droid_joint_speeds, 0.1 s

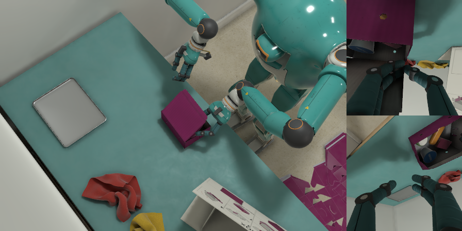R joints 89 59 -54 128 64 -101 19, 481 -144 173, 48 -5 -88, 41 90 17, 33, tips 0 -26 145, 12 24 146, -12 24 147. L joints 109 46 -106 125 22 -84 34, 535 74 93, 84 -2 -55, -1 100 -5, 0, tips 0 6 143, 12 -7 144, -12 -7 145. Torso joints 436. Base. Camera 1033 500 1624, -27 -32 -91, -81 59 4

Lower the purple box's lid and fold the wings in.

[0.12, -0.28, 0.18, -0.55, 0.42, -0.04, 0.27, 0.71, 0.000, 0.000, 0.000, 0.000, 0.000, 0.000, 0.000, 0.000, 0.000, 0.00, 0.00, 0.00, 0.00, 0.00, 0.00, 0.00, 1.00, 0.000, 0.000, 0.000, 0.000, 0.000, 0.000, 0.000, 0.000, 0.000, 0.000, 0.000, 0.000, 0.00]
